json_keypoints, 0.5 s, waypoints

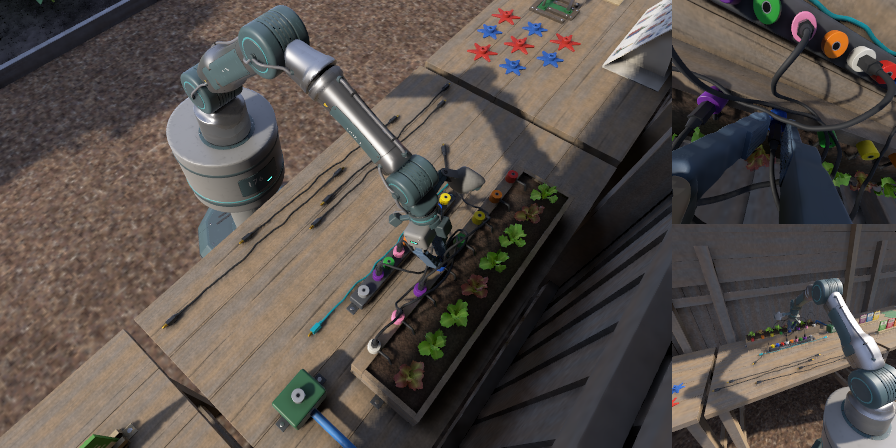R 785 94 115, 39 16 -91, -24 97 7, 19. Base. Camera 944 -374 987, -38 34 -86, 68 73 -1
{"arm": {"points": [738.1, 74.2, 223.5, 789.4, 74.6, 113.3, 780.1, 112.5, 116.0]}, "base": [0.0, 0.0, 0.000]}

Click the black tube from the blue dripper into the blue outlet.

{"arm": {"points": [702.8, 74.0, 309.2, 746.5, 72.4, 195.8, 738.9, 110.6, 199.1]}}
